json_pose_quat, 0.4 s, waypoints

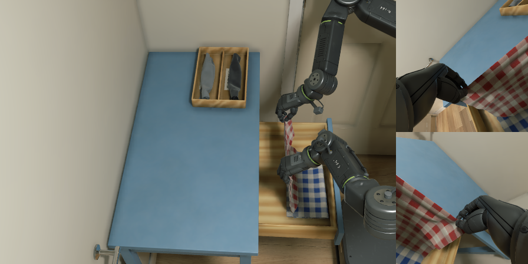R 509 -104 912, 2 0 -100, 100 -5 2, 0, tips 14 38 103, 18 48 106, 3 45 105, -11 41 102, -24 43 92. L 505 117 913, 2 0 -100, -100 0 -2, 0, tips 13 -37 102, 17 -48 105, 3 -47 104, -11 -43 102, -23 -45 92. Base. Camera 628 892 2154, 11 -60 -79, -99 -9 -8
{"right": {"position": [0.509, -0.104, 0.912], "rotation": [0.006, 0.725, 0.689, 0.006], "gripper": 0.000, "thumb": [0.014, 0.038, 0.103], "index": [0.018, 0.048, 0.106], "middle": [0.003, 0.045, 0.105], "ring": [-0.011, 0.041, 0.102], "little": [-0.024, 0.043, 0.092]}, "left": {"position": [0.505, 0.117, 0.913], "rotation": [0.007, -0.708, 0.706, -0.008], "gripper": 0.000, "thumb": [0.013, -0.037, 0.102], "index": [0.017, -0.048, 0.105], "middle": [0.003, -0.047, 0.104], "ring": [-0.011, -0.043, 0.102], "little": [-0.023, -0.045, 0.092]}, "base": [0.000, 0.000, 0.000]}

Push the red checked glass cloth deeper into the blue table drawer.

{"right": {"position": [0.517, -0.104, 0.910], "rotation": [0.011, 0.725, 0.689, 0.012], "thumb": [0.015, 0.051, 0.097], "index": [0.017, 0.037, 0.101], "middle": [0.004, 0.041, 0.103], "little": [-0.023, 0.043, 0.092]}, "left": {"position": [0.513, 0.117, 0.910], "rotation": [0.013, -0.708, 0.706, -0.012], "thumb": [0.015, -0.047, 0.098], "index": [0.017, -0.039, 0.101], "middle": [0.003, -0.045, 0.103]}}
